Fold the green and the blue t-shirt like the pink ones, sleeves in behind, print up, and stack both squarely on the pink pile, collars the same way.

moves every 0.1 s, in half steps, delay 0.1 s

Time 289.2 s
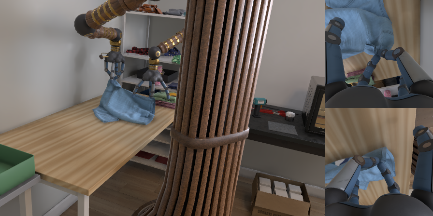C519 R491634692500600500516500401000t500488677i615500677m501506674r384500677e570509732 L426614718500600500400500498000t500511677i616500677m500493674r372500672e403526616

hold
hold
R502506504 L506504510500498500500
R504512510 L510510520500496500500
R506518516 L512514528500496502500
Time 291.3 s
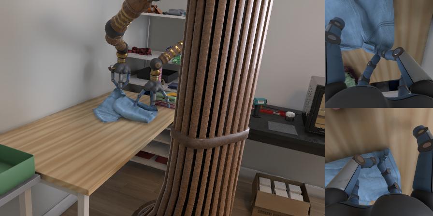C519 R494654708499600499517499401000t500488677i615500677m501506674r384500677e573518729 L433636744499600500401499484000t500511677i616500677m500493674r372500672e436529646

hold
hold
hold
hold
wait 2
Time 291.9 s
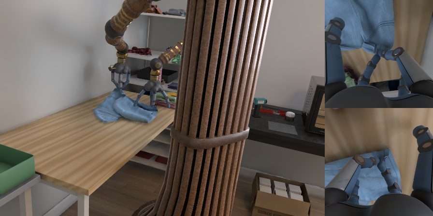C519 R494654708499600499517500401000t500488677i615500677m501506674r384500677e573518729 L433636745499600500401499484000t500511677i616500677m500493674r372500672e436529645

R500496494 L498488482500498500500
R498494490 L494480470
R498494488 L490478462500496498500e458500471
R498494486 L491480458e458498471
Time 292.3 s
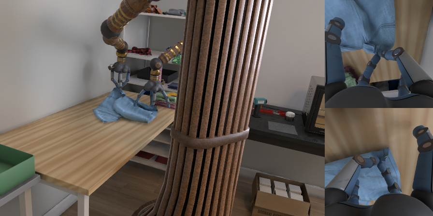C519 R494653708499600499517500401000t500488677i615500677m501506674r384500677e573518729 L433634742499600500401499483000t500511677i616500677m500493674r372500672e431530642

R498494486 L489480458500498500500
R496496486 L489482454500498500500
R498496486 L489488450498496498500
R498496486 L489496448498496498500
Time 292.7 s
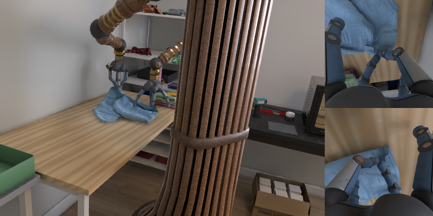C519 R493652705499600500517500401000t500488677i615500677m501506674r384500677e572518729 L430630731499600501402499481000t500511677i616500677m500493674r372500672e419531632

R498498486 L489504448
R498500484 L487510448500496500500
R498502484 L487516446
R498502486 L487520448498498500500
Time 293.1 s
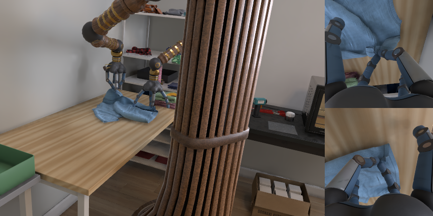C519 R492652702499600499517500401000t500488677i615500677m501506674r384500677e572519729 L427632720499600501403500478000t500511677i616500677m500493674r372500672e412534621

R498502486 L489520450498496500500
R498502488 L491520454
R498504488 L491520458500498500500e490510474
R498502490 L492518464
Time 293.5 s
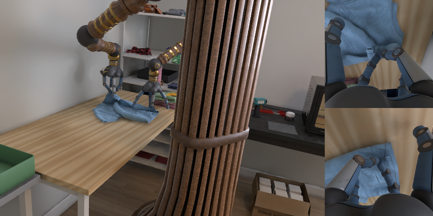C519 R492653699499600500517500401000t500488677i615500677m501506674r384500677e571520728 L425637710499600500403500476000t500511677i616500677m500493674r372500672e408539611

R500500494 L494508480
L500502494
R502500498
hold
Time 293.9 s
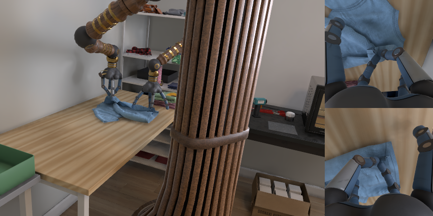C519 R491653698500600500517500401000t500488677i615500677m501506674r384500677e570521728 L423639706499600501403500475000t500511677i616500677m500493674r372500672e407540606

hold
hold
hold
R502500496 L500504488500496500500
R502502492 L500512480500494500500
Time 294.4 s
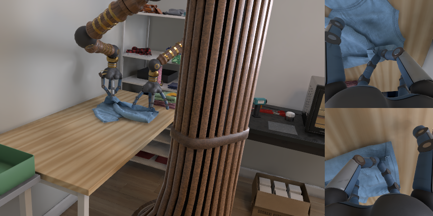C519 R491654698499600500517500401000t500488677i615500677m501506674r384500677e570521728 L424639706499600500403500475000t500511677i616500677m500493674r372500672e407540607

R502502488 L500518476500494500500
R500502488 L500520474500492500500
R500504490 L500522472500492500500
R502506490 L500526474500492500500
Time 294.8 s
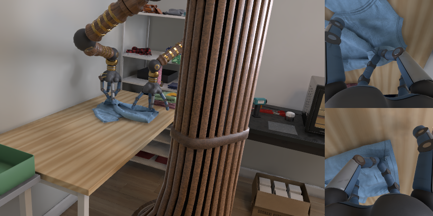C519 R491654696500600499517500401000t500488677i615500677m501506674r384500677e570522727 L423642702500600500405500470000t500511677i616500677m500493674r372500672e407543602

R504506492 L502528476500492500500
R502508492 L502528480500490500500
R502508492 L502530484500492500500
R502508494 L502530486500492500500
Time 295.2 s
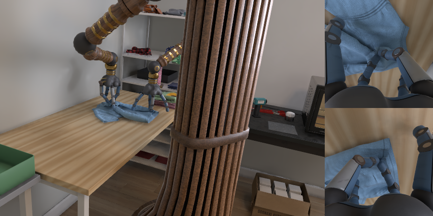C519 R491656694500600499517500401000t500488677i615500677m501506674r384500677e569523727 L423650697500600500407500463000t500511677i616500677m500493674r372500672e408547598

R504506494 L502526488500492500500
R504506494 L502520488500494502500e506506504
L502512492
L502502498
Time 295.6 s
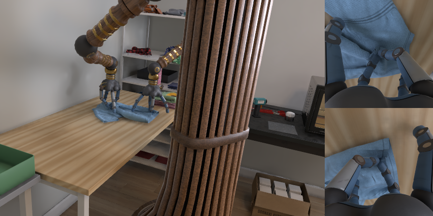C519 R492658694500600499517500401000t500488677i615500677m501506674r384500677e569525726 L423655694499600500409499459000t500511677i616500677m500493674r372500672e410550597

hold
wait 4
L502498500
hold
hold
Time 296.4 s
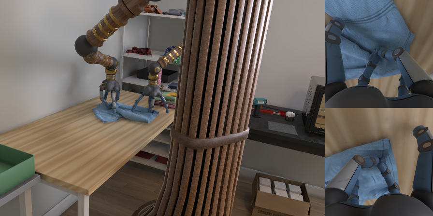C519 R492658694500600499517500401000t500488677i615500677m501506674r384500677e569525726 L424656695499600500409499459000t500511677i616500677m500493674r372500672e410550597

hold
R502498496t500518488i503500499m499479485r497500499 Lt500483488i503500499m500521485r497500498
R502498492t500509494i515500493m499491494r486500493 Lt500492494i514500492m500509494r495500496
R502500492t500496500i519500490m499508502r479500487 Lt500505500i517500491m500493502r487500490
R502500492t500495501i522500486m499511504r476500484 Lt500506502i521500487m500489505
R502498492t500489501i516500489m499519505r482500487 Lt500512502i519500487m500482506r488500491
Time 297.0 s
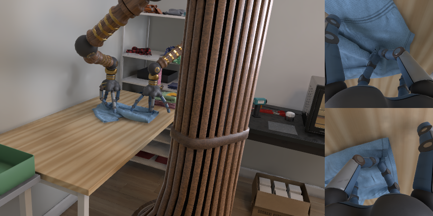C519 R492658693500600499517500401000t500488678i623500674m501506674r377500674e569525726 L424656695499600500409499459000t500512677i622500674m500493674r371500671e410550597

R502498492t500494502i513500490m500511504r488500491e490496500 Lt500507502i513500489m500489504r491500493
R502498492t500492501m500510502 Lt500508500i508500493m500490501r495500496
R502498492t500497500m500503500 Lt500501500m500498500r495500496
R504500492t500494500m500506500 Lt500506500m500494500r495500496
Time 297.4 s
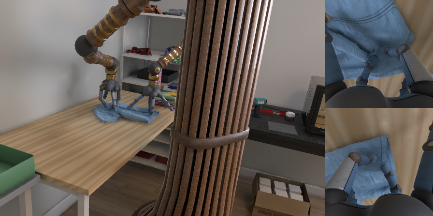C519 R492658691499600500517500401024t500478679i645500659m500522679r354500658e568524726 L424656695499600500409499459024t500522679i644500659m500478679r359500662e410550597

R504500494t500498500i501500499m500502500 Lt500502500m500498500
R502498494t500494500m500507500 Lt500507500m500493500
R502496492 L502496500
R502486494500502500500 L502486500
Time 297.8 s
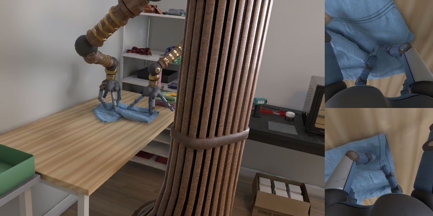C519 R492658690500600500517500401033t500474679i645500658m500526679r354500657e568525726 L424656695499600500409499459032t500526679i646500657m500474679r355500658e410550597

R502474498500504500500 L502472498
R502466500500504500500 L502464496
R502462498500506500500 L502462496
R502460494500506500500 L502460492
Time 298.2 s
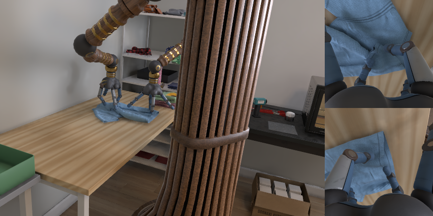C519 R492653689499600500515500401042t500470679i645500659m500531679r354500657e569523727 L424651694499600500409499459042t500531679i646500657m500469679r354500658e408548596

R502460490500506500500 L502458486
R500458482500506498500 L500458480
R498458472500506498500 L500458472e480484480
R498460464500506500500 L500460462
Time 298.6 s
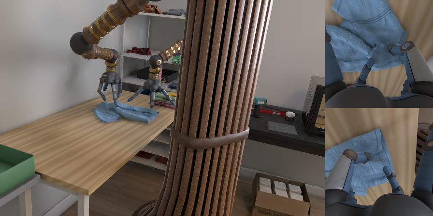C519 R492644687500600500509500400042t500470679i645500659m500531679r354500657e571519729 L424642692499600500409499459042t500531679i646500657m500469679r354500658e405546592

R499462456500508500500 L503462454
R499464450500508500500 L503464448498500498500
R497468446500506500500 L503466444
R497472442500506500500 L503472444
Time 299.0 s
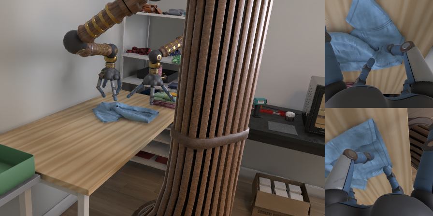C519 R492636678500600500504500400042t500470679i645500659m500531679r354500657e570518729 L424633682499600500409499459042t500531679i646500657m500469679r354500658e400544582

R497476442500508500500e472506492 L505478442
R499482446500508500500 L505482444
R499484448500506500500 L507484446
R499488450500506500500 L507488450
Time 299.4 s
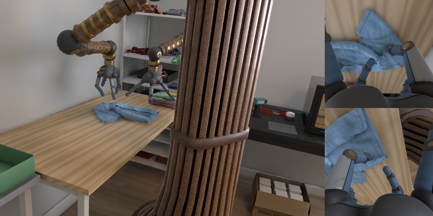C519 R491631666499600500498500400042t500470679i645500659m500531679r354500657e564519727 L424628670500600501409500459042t500531679i646500657m500469679r354500658e398544570

R497492452500506500500 L509492452
R499496458500506500500 L509494456
R500496460500504500500 L508496460e494492472
R500498464498504500500 L508496466
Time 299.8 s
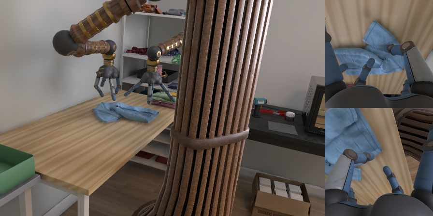C519 R490629656500600500493500400042t500470679i645500659m500531679r354500657e560524724 L426627659500600500409500459042t500531679i646500657m500469679r354500658e397543560

R500498470498504500500 L508496470
R500498482500502500500 L506498482
R502498494
hold
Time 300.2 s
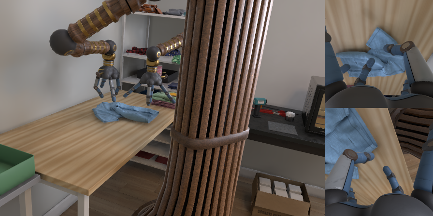C519 R489629650500600500491500400042t500470679i645500659m500531679r354500657e557526722 L427626653500600500409500459042t500531679i646500657m500469679r354500658e396542554

hold
hold
hold
hold
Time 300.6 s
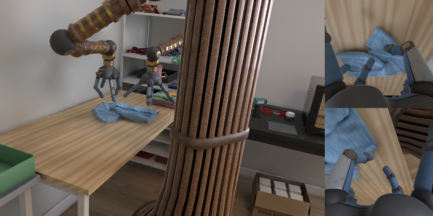C519 R489629650500600500491500400042t500470679i645500659m500531679r354500657e557526722 L427626653500600500409500459042t500531679i646500657m500469679r354500658e396542555

hold
R504500500
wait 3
R498510504500506500500t500499500m500501500 L504512498500498500500
R492522508500512500500 L506526496500496500500
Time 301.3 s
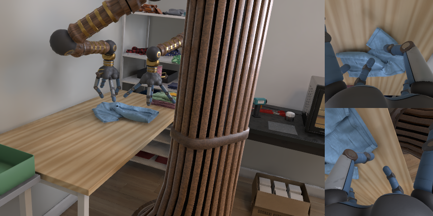C519 R489629650500600500491500400042t500470679i645500659m500531679r354500657e557526722 L427626653500600500409500459042t500531679i646500657m500469679r354500658e396542555

R490530510500516500500 L508536494500496500500
R488534514500518500500 L508540494500496502500
R488536514500520502500 L510542492502494502500
R488538514500520502500 L510544494502494500500
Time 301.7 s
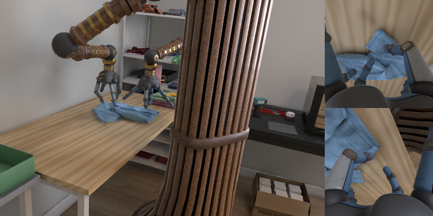C519 R487635652500600500479500402044t500469679i645500659m500532679r354500657e558531720 L428634652500600499410500456042t500531679i646500657m500469679r354500658e399546554

R490540512500520500500 L508546492500494500500
R490542512502522500500 L506546494500494500500
R490542510502522502500 L508546494500494500500
R492542508500522502500e504526484 L506544496500494500500
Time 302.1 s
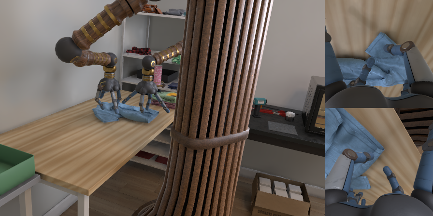C519 R484644655501600500464500407044t500469679i645500659m500532679r354500657e559538716 L429644651500600500412500452042t500531679i646500657m500469679r354500658e403550553

R496542506500522502500 L504540496500494502500
R498538504500520500500 L506540496500496502500
R500536502500518500500 L504536498502496500500
R500534502502518502500 L502532498502494500500
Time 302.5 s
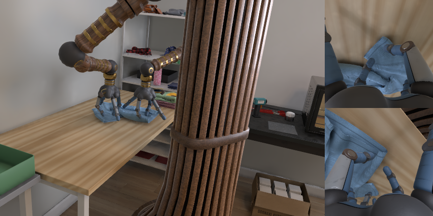C519 R482654656500600499449500414044t500469679i645500659m500532679r354500657e561544712 L430654650500600500415499448042t500531679i646500657m500469679r354500658e406554554

R502530500502516502500 L502528498
R502524500500512500500 L504522498500496500500
R502514500500508500500 L502512500
Rt500502500m500498500 Lt500498500m500502500
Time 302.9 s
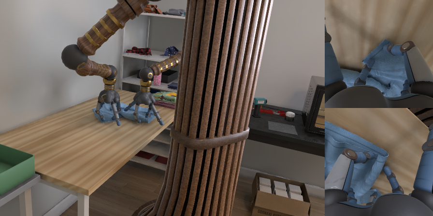C519 R481661657500600500439500421044t500469679i645500659m500532679r354500657e562549708 L430661650500600500416500445041t500531679i646500657m500470679r354500658e409557554

R502502500t500503499i501500499m500495498r501500501 Lt500496498i498500502m500506497r502500502
R502504500t500501501m500498500r501500500 L502506500t500490496i493500506m500515494r506500505
Rt500499500 Lt500484492m500524488r507500506
R504502500t500504498i499500500m500492496r504500503 Lt500482490i492500506m500526484r508500506
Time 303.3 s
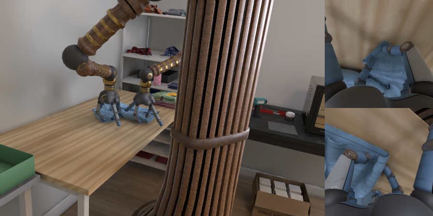C519 R481661657500600500437501422038t500472677i644500659m500529678r355500658e562549708 L430662650500600500417500445030t500526676i644500659m500475676r356500659e409557554

R504502502t500500501i502500498m500499500r499500499 Lt500486493i492500506m500520488r508500506
Rt500501502m500497501r498500499 Li492500506m500510494r508500506
R504500500 Li492500505m500509496r508500505
Rt500501501m500498501 Lt500492496i492500505m500511494r508500505
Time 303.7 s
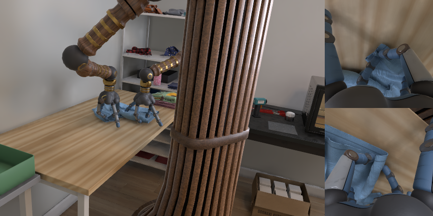C519 R482661657500600500437501422033t500474677i642500662m500526678r355500658e562549708 L430662650500600500417500445000t500512671i635500666m500493668r365500667e409557554

R504502502t500503501m500495500 Lt500488495i492500505m500513494r508500505
R506502502t500506501m500495500 Lt500486495i492500505m500513495r508500505
Rt500503501m500495500 Li491500505r509500505
Rt500503501m500495500 Lt500486494i492500504m500514494r506500503
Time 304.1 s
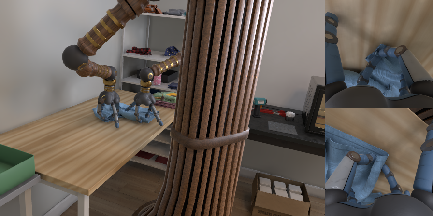C519 R482661658500600501437501422025t500478678i643500661m500523679r354500657e563549708 L430662650500600500417500445000t500513674i625500672m500494670r375500673e409557554

R504504500t500504501m500495500 Lt500487494m500513494r504500502
Rm500495500 Lt500486493i496500502m500515492r503500501
Rt500498501m500494500 Lt500485491i497500501m500517490r503500501
R502504498m500494500 Lr503500501
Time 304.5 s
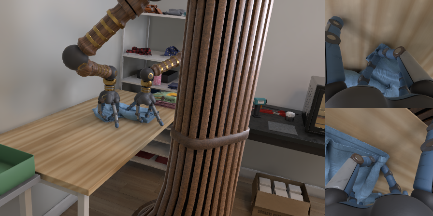C519 R483661658500600501437501422014t500485678i643500660m500518679r354500657e563549708 L430661650500600500417500445000t500511677i618500676m500493673r381500676e409557554

Rt500506497i502500498m500490494r502500501 Lm500518488r502500501
Rt500515492i499500501m500480486r505500504 Lt500485490m500519487
Rt500522487i495500504m500472478r507500506
Ri492500506m500477483r508500506 Lt500484490m500520487
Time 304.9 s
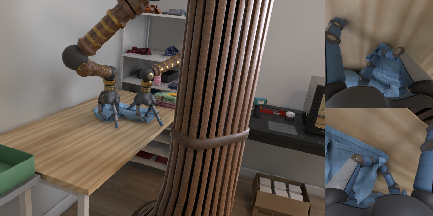C519 R483661658500600500437500422001t500489676i642500661m500509676r356500659e563549708 L430661650500600500417500445000t500511677i615500677m500493674r384500677e409557554

Ri491500507m500476482r508500506 Lt500483489m500522485
Rt500517489i492500506m500475482r508500506 Lt500482488m500523484
Ri492500505r508500505 Lm500523483
Ri496500503r508500505
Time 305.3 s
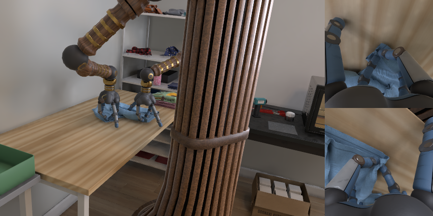C519 R483662658500600500438500422000t500490676i633500668m500509675r365500666e563549708 L430661650500600500417500445000t500511677i615500677m500493674r384500677e409557554

Ri498500501r508500505
Ri496500502r508500505
Ri499500500r509500505
Rr508500504
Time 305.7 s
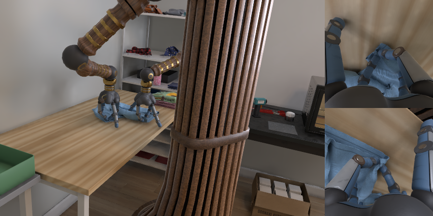C519 R483662658500600500438500422000t500490676i626500673m500509675r374500672e563549708 L430661650500600500417500445000t500511677i615500677m500493674r384500677e409557554

Rr506500503
Rr505500502
hold
hold
hold
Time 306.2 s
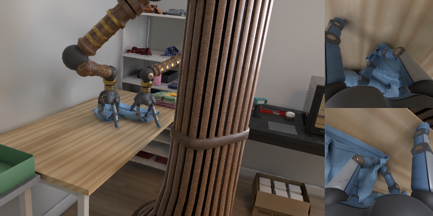C519 R483662658500600500438500422000t500490676i623500675m500509675r384500677e563549708 L430661650500600500417500445000t500511677i615500677m500493674r384500677e409557554

hold
R502496500500496500500 L498492498500504500500
R502492500500492500500 L496484500500506500500
R502490500500490500500 L494476502500508500500
R504488498500488500500 L494472502500508502500
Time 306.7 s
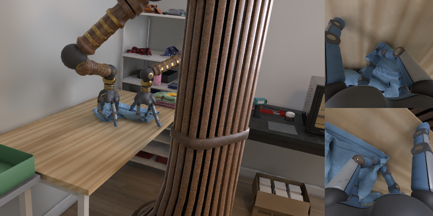C519 R482661658500600500441500419000t500490676i623500675m500509675r384500677e563548709 L429659650500600500415500447000t500511677i615500677m500493674r384500677e408556554

R504488498500488500500 L494470502500510500500
R504488498500488500500 L494468504500510500500
R502488500500486500500 L488466506500510500500
R502488500500486500500 L488466508500512500500
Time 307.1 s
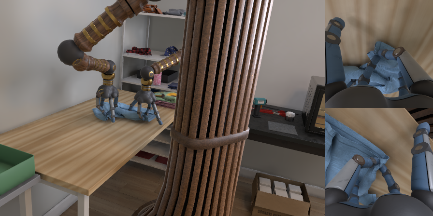C519 R483658658500600500448500415000t500490676i623500675m500509675r384500677e562546711 L427654651500600500412500453000t500511677i615500677m500493674r384500677e404552554

R504486498498486500500 L484468510500512500500
R504486496498486500500 L482468512500512500500
R504488496500486500500e488482510 L484468516500512500500
R504488496500484500500 L484468516500512500500
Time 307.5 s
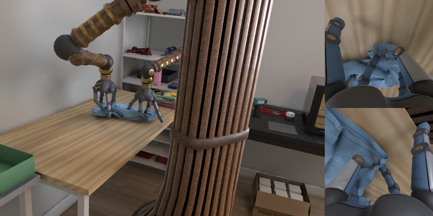C519 R483655658500600500459500409000t500490676i623500675m499509675r384500677e561543713 L423646654500600500407500463000t500511677i615500677m500493674r384500677e400547555

R504488494500484500500 L484470518500510500500
R504490494500486500500 L484472518500510500500
R504490494500486500500 L486474518500510500500
R504490494500486502500 L488476516500510500500
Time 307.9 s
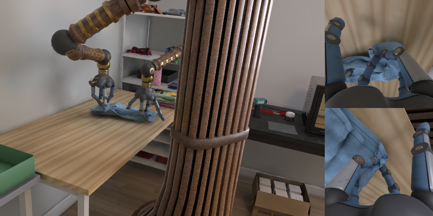C519 R483653657500600500470500405000t500490676i623500675m499509675r384500677e558540714 L419640658500600500404500470000t500511677i615500677m500493674r384500677e396543559

R504492494500488502500 L490478516500510502500
R504492494500490500500t500517489 L492478516500510502500
R502492494500490500500 L494480516500508500500
R502494494500490500500 L494484512500506500500
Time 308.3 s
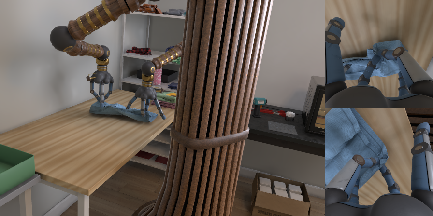C519 R483652655500600500478500402000t500490676i623500675m499509676r384500677e557538715 L416635662500600500403500478000t500511677i615500677m500493674r384500677e394539562

Rm501475481 L498490506
R504498498 L500496502
hold
hold
